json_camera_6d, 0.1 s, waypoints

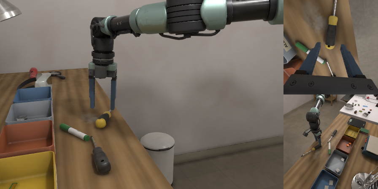R -126 34 856, -6 95 30, 99 8 -7, 54. Camera 1262, 0 -95 -30
{"arm": {"position": [-0.126, 0.034, 0.856], "rotation": [0.086, -0.298, 0.951, 0.995, 0.079, -0.065], "gripper": 0.054}}

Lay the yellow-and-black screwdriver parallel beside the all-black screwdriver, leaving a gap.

{"arm": {"position": [-0.128, 0.036, 0.868], "rotation": [0.101, -0.300, 0.949, 0.993, 0.096, -0.076], "gripper": 0.054}}
